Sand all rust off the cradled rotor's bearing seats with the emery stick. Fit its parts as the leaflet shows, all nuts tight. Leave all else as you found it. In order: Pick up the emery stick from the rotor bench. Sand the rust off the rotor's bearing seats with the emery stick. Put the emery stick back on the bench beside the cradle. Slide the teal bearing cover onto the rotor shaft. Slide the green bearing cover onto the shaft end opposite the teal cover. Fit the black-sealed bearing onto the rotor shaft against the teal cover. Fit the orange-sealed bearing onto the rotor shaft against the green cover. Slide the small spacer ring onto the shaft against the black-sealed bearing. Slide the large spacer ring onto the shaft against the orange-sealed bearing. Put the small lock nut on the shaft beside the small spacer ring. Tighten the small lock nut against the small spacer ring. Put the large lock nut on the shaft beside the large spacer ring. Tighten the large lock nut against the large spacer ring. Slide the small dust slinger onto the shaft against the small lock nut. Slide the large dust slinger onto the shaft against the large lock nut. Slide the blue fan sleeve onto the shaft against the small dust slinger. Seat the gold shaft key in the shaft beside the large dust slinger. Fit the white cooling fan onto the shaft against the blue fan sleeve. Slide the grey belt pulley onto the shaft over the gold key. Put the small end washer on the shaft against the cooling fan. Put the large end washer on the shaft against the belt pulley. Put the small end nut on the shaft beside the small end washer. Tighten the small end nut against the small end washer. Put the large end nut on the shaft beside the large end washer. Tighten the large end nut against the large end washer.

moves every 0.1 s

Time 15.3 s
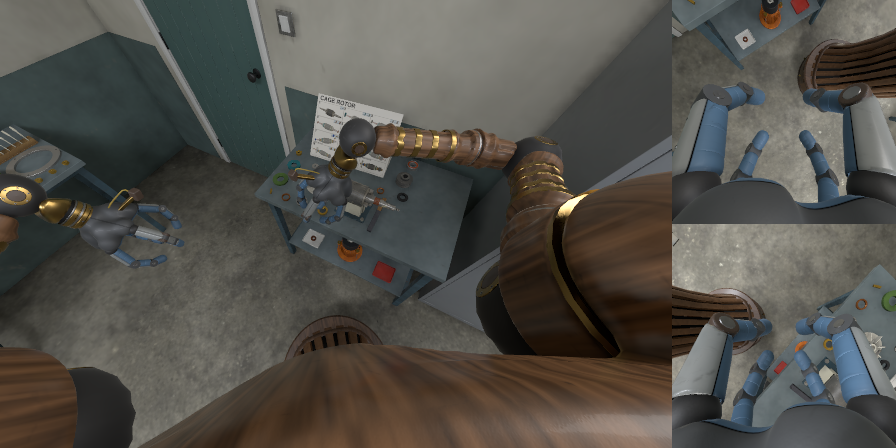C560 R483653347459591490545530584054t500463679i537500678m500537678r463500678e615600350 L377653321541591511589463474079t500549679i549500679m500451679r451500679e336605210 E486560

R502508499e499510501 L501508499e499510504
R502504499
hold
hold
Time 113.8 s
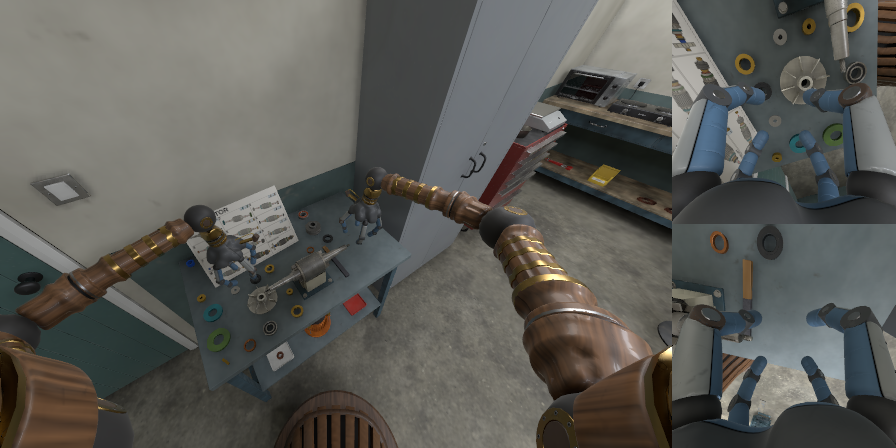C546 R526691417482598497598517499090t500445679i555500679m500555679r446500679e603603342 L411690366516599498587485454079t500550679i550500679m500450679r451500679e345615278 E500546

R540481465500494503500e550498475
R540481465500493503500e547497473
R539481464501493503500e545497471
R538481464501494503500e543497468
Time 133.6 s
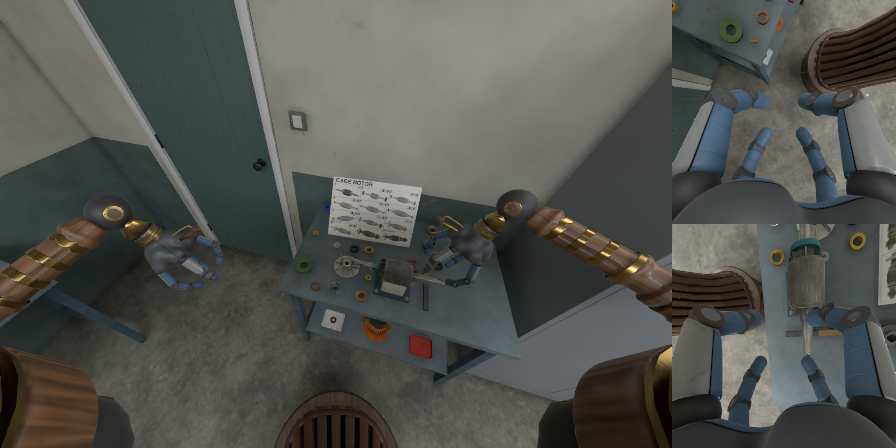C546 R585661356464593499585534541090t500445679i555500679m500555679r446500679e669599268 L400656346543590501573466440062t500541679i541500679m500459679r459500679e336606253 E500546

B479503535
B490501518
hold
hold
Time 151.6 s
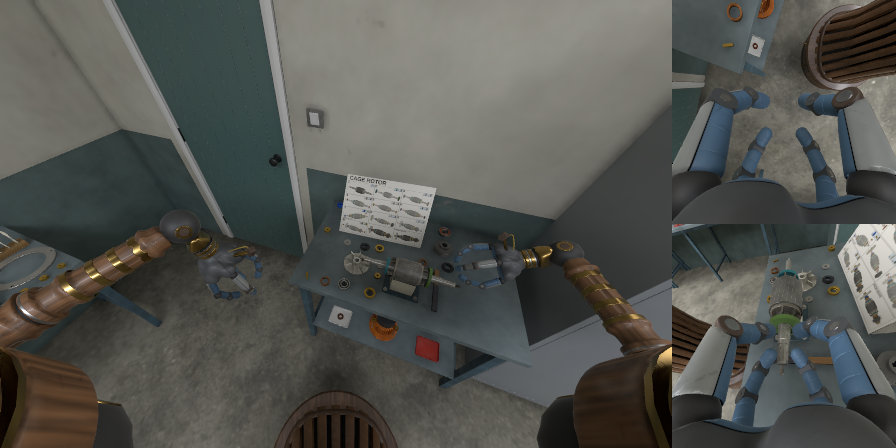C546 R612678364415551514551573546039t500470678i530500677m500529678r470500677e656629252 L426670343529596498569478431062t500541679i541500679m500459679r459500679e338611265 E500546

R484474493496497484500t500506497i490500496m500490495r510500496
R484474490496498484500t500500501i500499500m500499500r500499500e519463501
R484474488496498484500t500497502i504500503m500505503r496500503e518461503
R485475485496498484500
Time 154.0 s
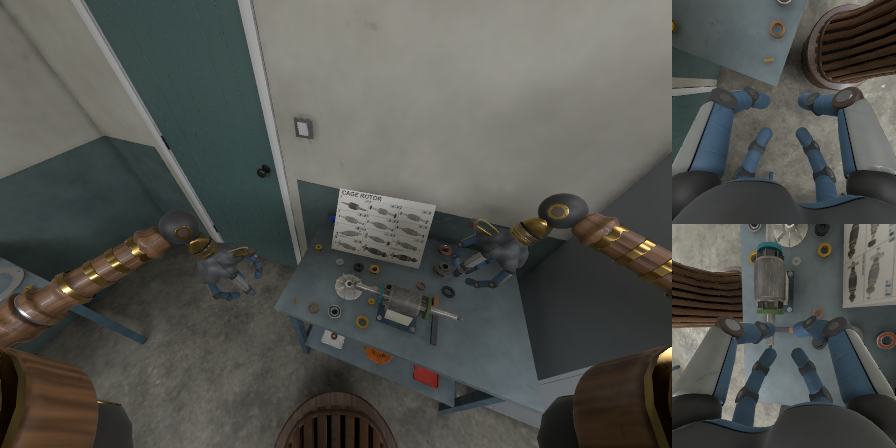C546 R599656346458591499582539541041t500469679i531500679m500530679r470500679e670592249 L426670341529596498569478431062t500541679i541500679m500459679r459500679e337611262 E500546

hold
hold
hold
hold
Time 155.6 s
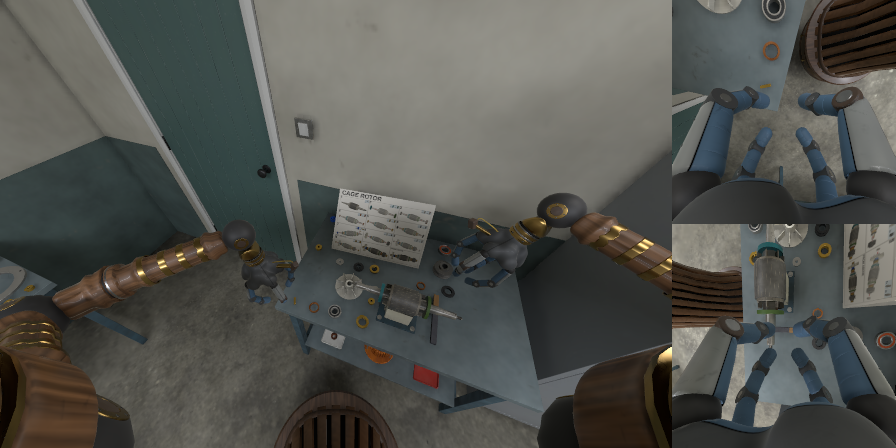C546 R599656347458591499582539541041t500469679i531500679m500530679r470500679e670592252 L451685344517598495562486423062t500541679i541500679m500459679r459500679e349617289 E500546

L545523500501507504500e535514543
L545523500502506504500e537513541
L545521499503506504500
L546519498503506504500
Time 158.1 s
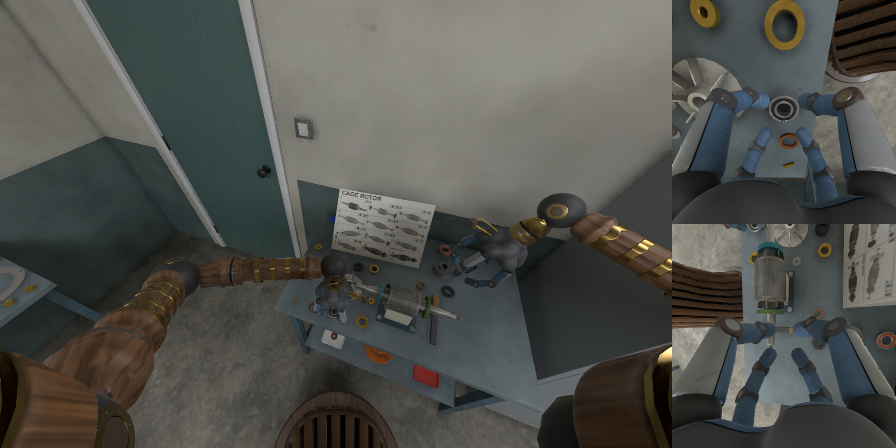C546 R599656347458591499582539541041t500469679i531500679m500530679r470500679e670592252 L498715343500600500543500410062t500541679i541500679m500459679r459500679e396633325 E500546

L497523501
L498515500
L499507499
L499502499
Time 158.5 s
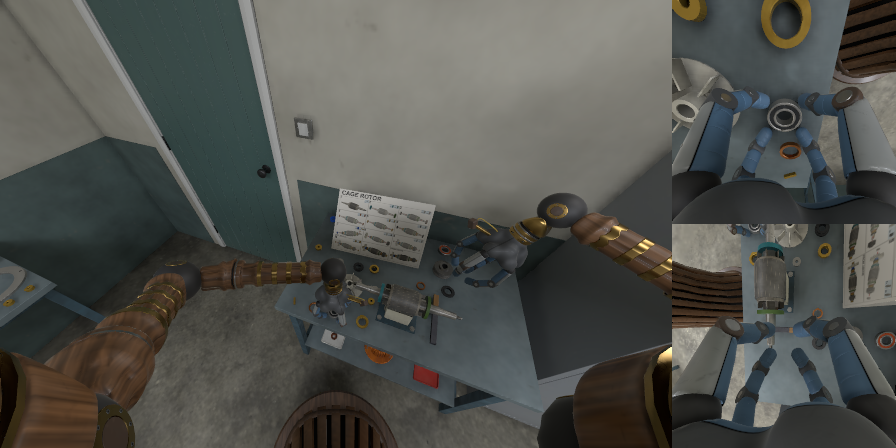C546 R599656347458591499582539541041t500469679i531500679m500530679r470500679e670592252 L497722343500600500543500410062t500541679i541500679m500459679r459500679e396635323 E500546

hold
hold
Lt500496500i497500500m500503500r504500500
Lt500491500i491500500m500509500r509500500
Lt500496499i497500499m500502499r503500499
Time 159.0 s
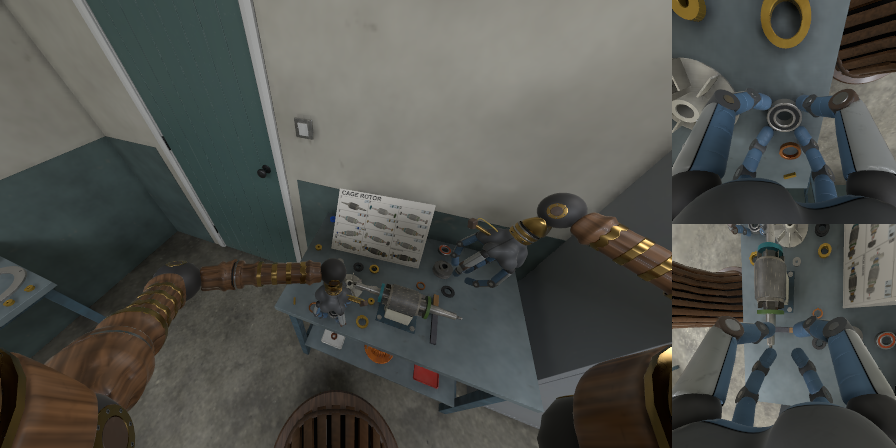C546 R599656347458591499582539541041t500469679i531500679m500530679r470500679e670592252 L497723343500600500543500410052t500535679i536500679m500464679r464500679e396635323 E500546

Lt500495498i492500497m500508497r509500497
Lt500489495i484500493m500516493r517500493
Lt500483493i476500490m500524490r524500490
Lr522500490
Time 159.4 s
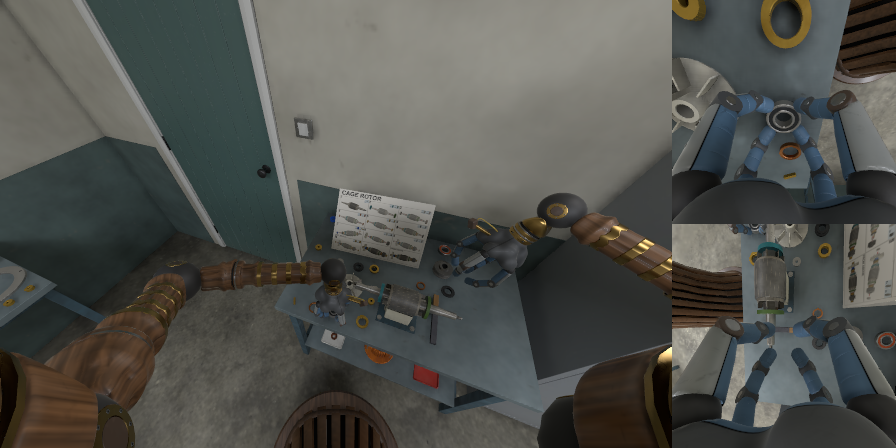C546 R599656347458591499582539541041t500469679i531500679m500530679r470500679e670592252 L497723343500600500543500410045t500532678i533500678m500468677r468500678e396635323 E500546

L499497499
L499495499
L499491499
L499488499i478501490
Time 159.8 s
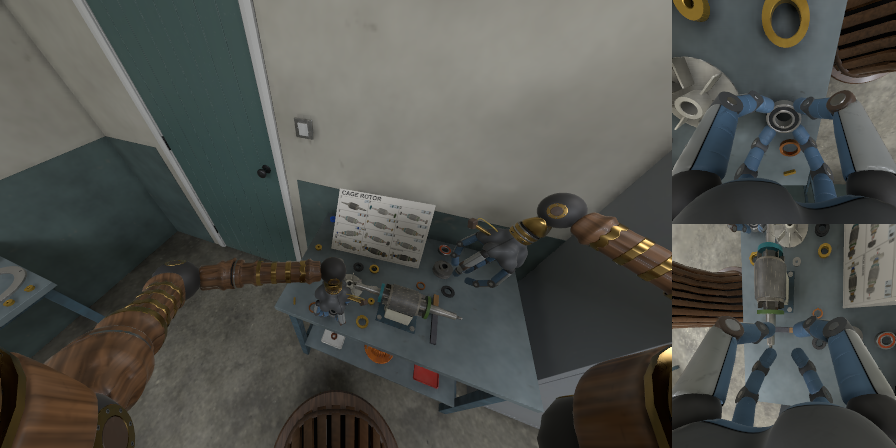C546 R599656347458591499582539541041t500469679i531500679m500530679r470500679e670592252 L497721343500600500543500410045t500532678i533500678m500468678r468500678e396634323 E500546

L500486499
L499485499
L499490499
hold
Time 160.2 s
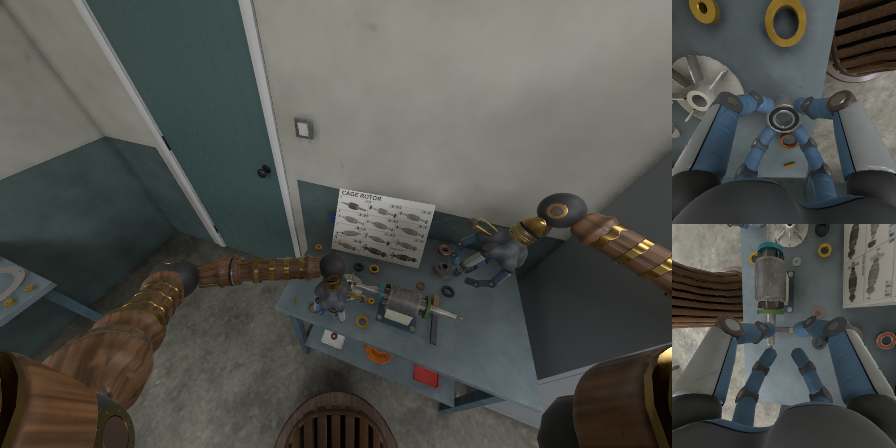C546 R599656347458591499582539541041t500469679i531500679m500530679r470500679e670592252 L497716343500600500543500410045t500532678i533500678m500468678r468500678e395633324 E500546

hold
hold
L499491500499500497500e495495501
L498484501498500494500
L496485504496500489500
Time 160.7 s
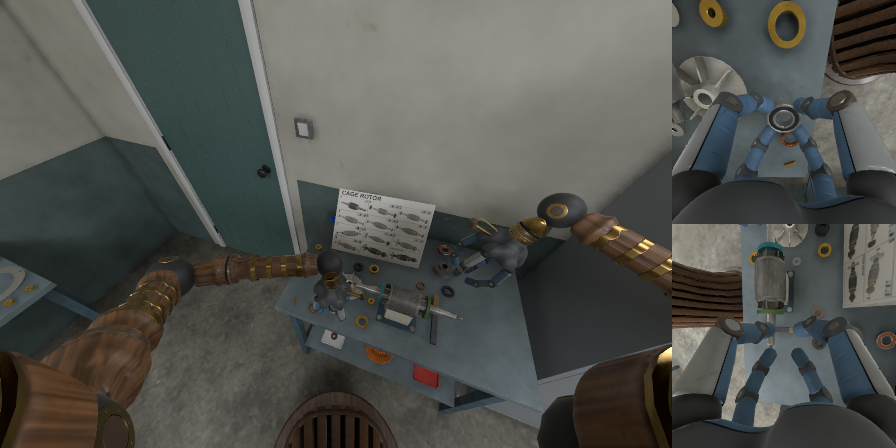C546 R599656347458591499582539541041t500469679i531500679m500530679r470500679e670592252 L497712344504600499543497410045t500532678i533500678m500468678r468500678e392631324 E500546

L495489505494500485500
L495492506494500483500
L496494507494500483500
L497496506494500483500e481509476
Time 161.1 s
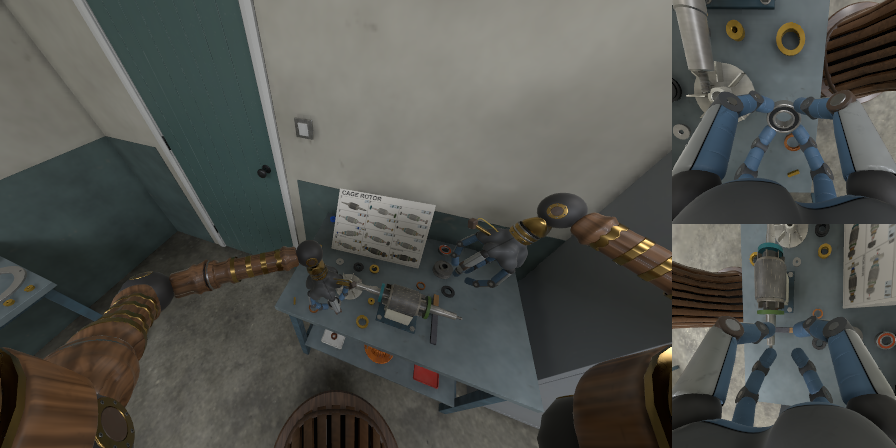C546 R599656347458591499582539541041t500469679i531500679m500530679r470500679e670592252 L497709347528596490540479411044t500532678i532500678m500468678r468500678e381635313 E500546

L497496506494500483500
L498496506494500483500
L500495506494500483500
L501494506494500483500
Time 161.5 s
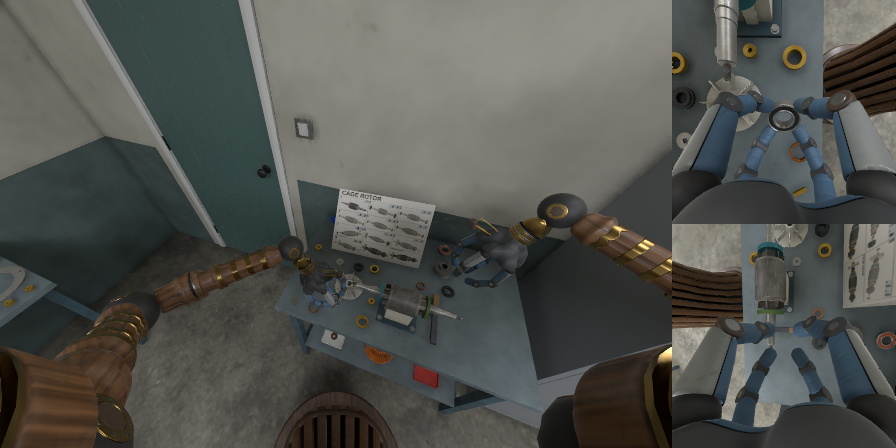C546 R599656347458591499582539541041t500469679i531500679m500530679r470500679e670592252 L497707349548586483534464413044t500532678i532500678m500468678r468500678e376640303 E500546

L502495506494500483500
L503495505494499483500m502521490r521499489
L505494505494499483500e508516487
L505494506494500484500
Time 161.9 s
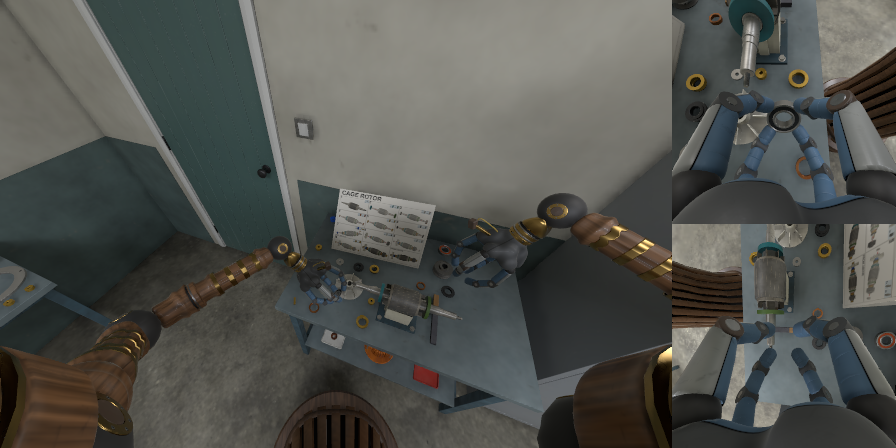C546 R599656347458591499582539541041t500469679i531500679m500530679r470500679e670592252 L500704352570567476521447418044t500532678i533500678m500468678r469500678e377648295 E500546

L504495507494500484500
L504496507494500483500
L504496507494500483500
L504497508494500483500
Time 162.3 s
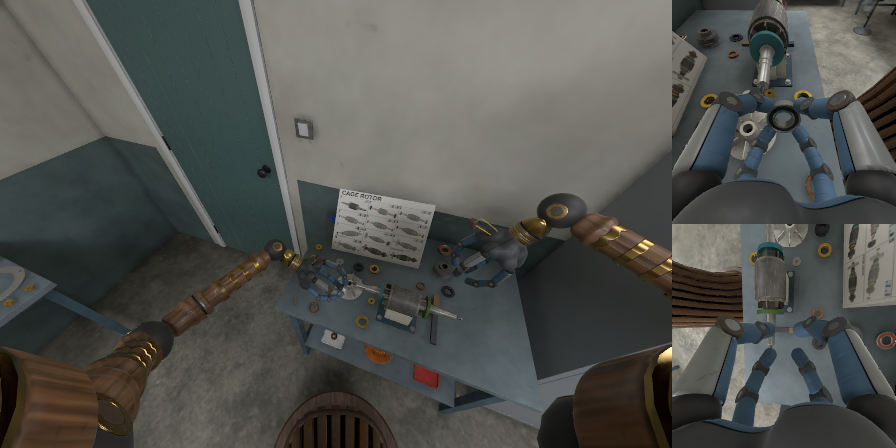C546 R599656347458591499582539541041t500469679i531500679m500530679r470500679e670592252 L502701355584545470506437423044t500532678i533500678m500468678r469500677e385655291 E500546

L504498508494500483500
L503498509494500484500
L504498509494500484500
L505498508494500483500
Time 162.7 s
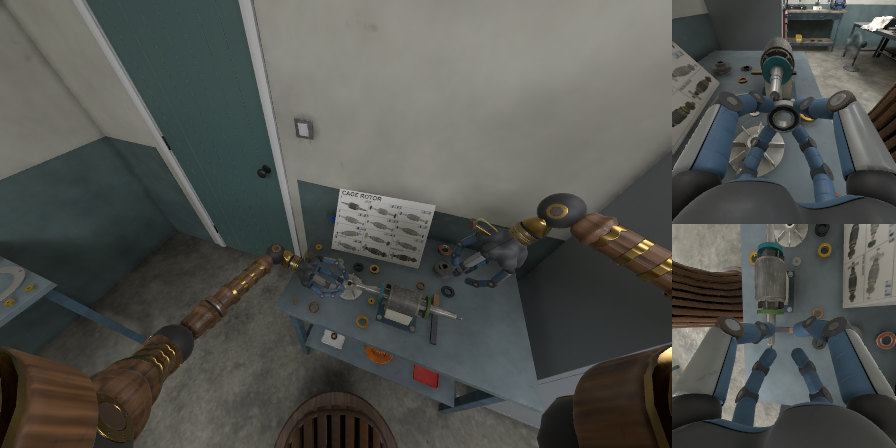C546 R599656347458591499582539541041t500469679i531500679m500530679r470500679e670592252 L504700359592523467492431428044t500532678i533500678m500468678r469500677e395661292 E500546

L506498507494499484500
L506498504496499489500
L506499501498500494500e510499509
hold
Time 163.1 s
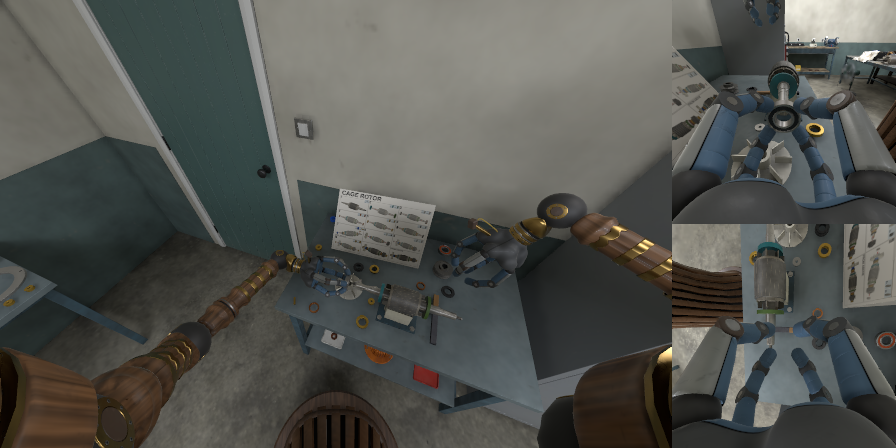C546 R599656347458591499582539541041t500469679i531500679m500530679r470500679e670592252 L507699362594501467477429433044t500532678i533500678m500468678r469500677e403663295 E500546

hold
hold
Li477501489m500521490r520500491
hold
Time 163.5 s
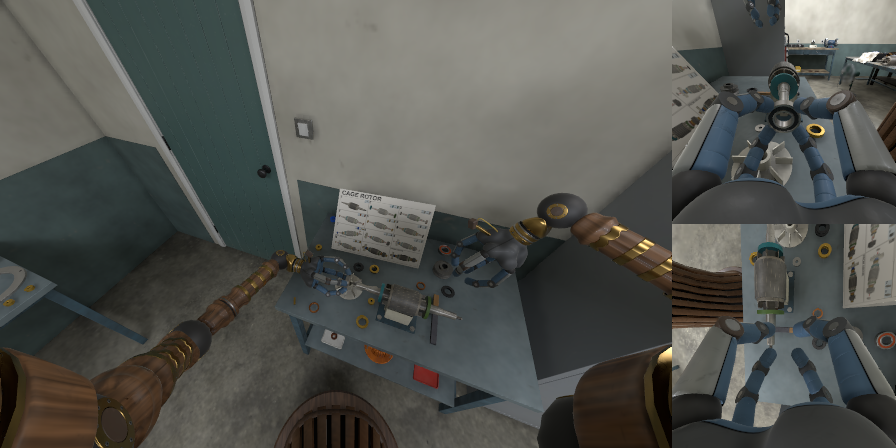C546 R599656347458591499582539541041t500469679i531500679m500530679r470500679e670592252 L508699362594501467477429433044t500532678i533500678m500468678r469500677e403663295 E500546

hold
L515499493500500499500
L530499488
L536499485
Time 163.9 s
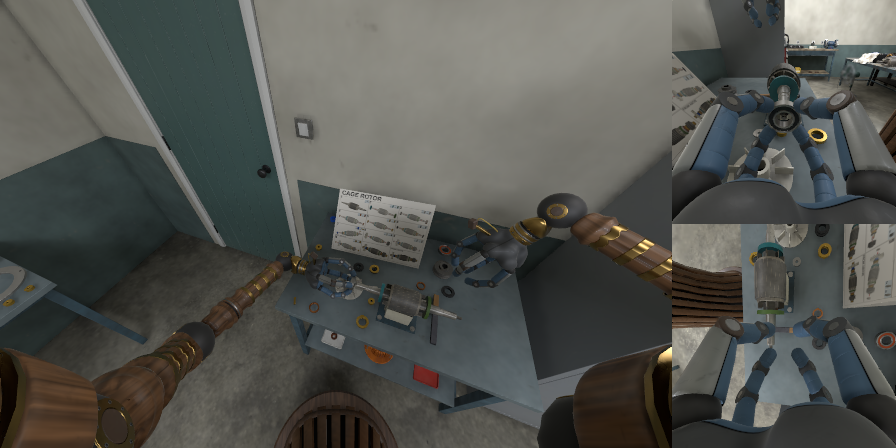C546 R599656347458591499582539541041t500469679i531500679m500530679r470500679e670592252 L514699360594500466476429434044t500532678i532500678m500468678r468500678e406664294 E500546

L533498486e512504499
L523499489e508502501
L511499495
L504499497
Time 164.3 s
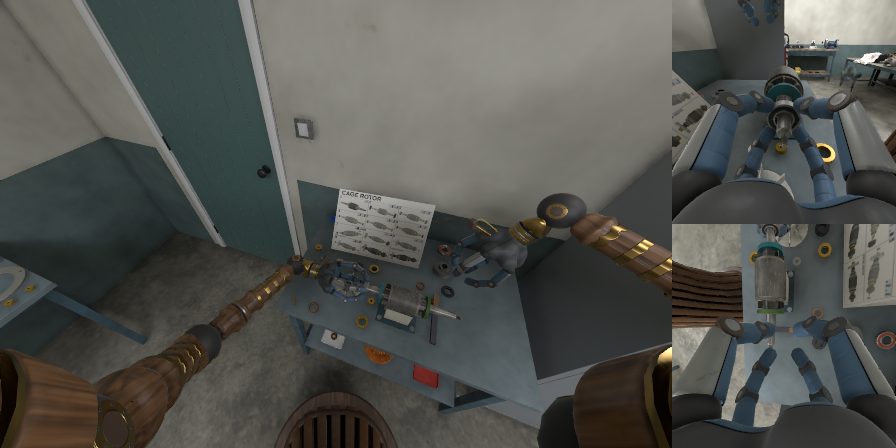C546 R599656347458591499582539541041t500469679i531500679m500530679r470500679e670592252 L525699356594500466476429434044t500532678i532500678m500468678r468500678e409666294 E500546

L503499497
L504499497
L504499497
L504499497
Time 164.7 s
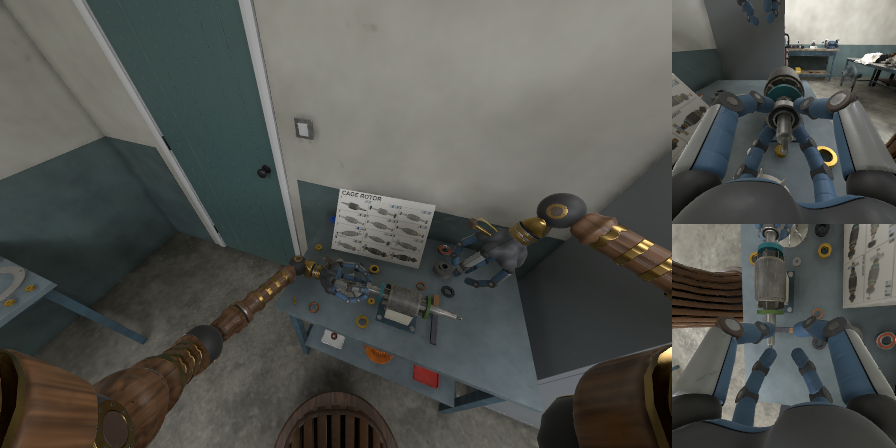C546 R599656347458591499582539541041t500469679i531500679m500530679r470500679e670592252 L527699355594500467477429434044t500532678i532500678m500468678r468500678e410666293 E500546

L503499497
hold
hold
L499499499
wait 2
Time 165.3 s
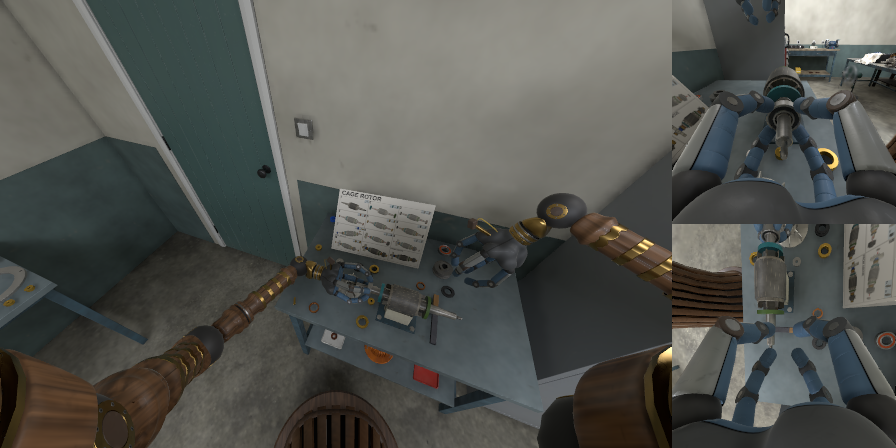C546 R599656347458591499582539541041t500469679i531500679m500530679r470500679e670592252 L528699355594500467477429434044t500532678i532500678m500468678r468500678e411667293 E500546

L506498496
L512498494
L514499493
L513499494
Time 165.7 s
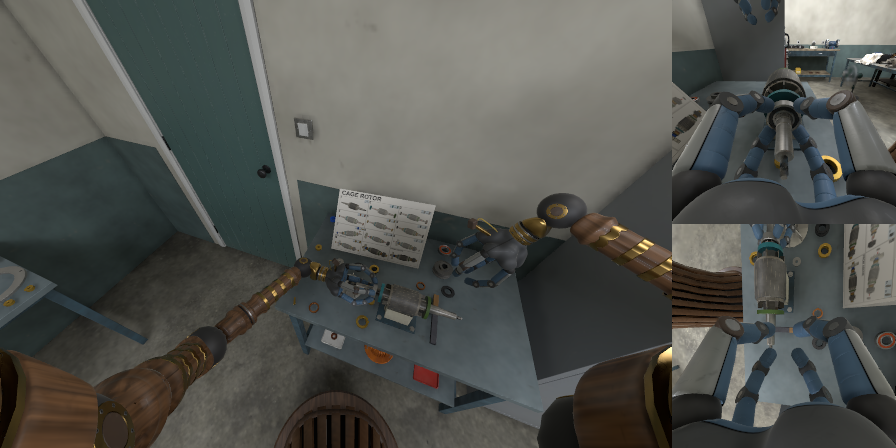C546 R599656347458591499582539541041t500469679i531500679m500530679r470500679e670592252 L533699353594500466476429434044t500532678i532500678m500468678r468500678e412667293 E500546

L510499495
L506499496
L503499497
hold
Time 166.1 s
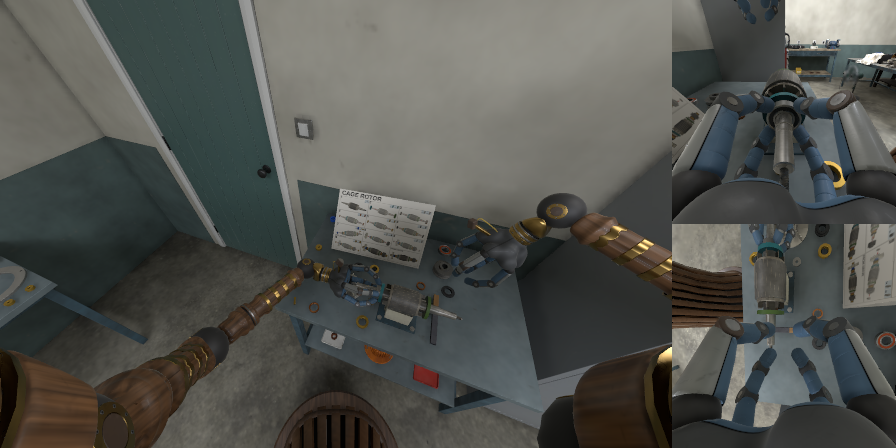C546 R599656347458591499582539541041t500469679i531500679m500530679r470500679e670592252 L536699352594500467477429434044t500532678i532500678m499468678r468500678e414668292 E500546

hold
hold
R502503505501496499500 L501499498t500489495i483501492m502516493r516499493
R504508512503492498500 Lt500496499i494500498m501506498r506500498
